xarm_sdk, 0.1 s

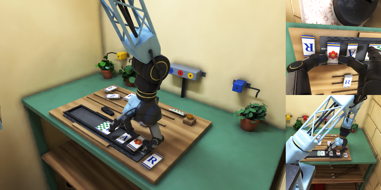R 536 -224 871, -6 11 -99, -28 95 12, 27, tips 0 -27 158, 30 107 170, 0 23 161, -30 109 169. Camera 231 -704 1330, 49 75 -45, 84 -55 1
arm.set_servo_cartesian([536.4, -224.1, 871.3, 172.9, -1.5, -163.5])
arm.set_gripper_position(149)
arm.move_thumb(0.0, -27.2, 158.3)
arm.move_index(30.3, 107.4, 169.7)
arm.move_middle(0.0, 22.9, 160.5)
arm.move_ring(-30.3, 108.6, 169.0)

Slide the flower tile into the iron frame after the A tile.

arm.set_servo_cartesian([537.1, -223.7, 863.7, 173.4, -3.9, -163.5])
arm.set_gripper_position(67)
arm.move_thumb(0.0, -24.1, 156.5)
arm.move_index(30.3, 111.0, 167.7)
arm.move_middle(0.0, 18.3, 158.5)
arm.move_ring(-30.3, 111.0, 167.5)
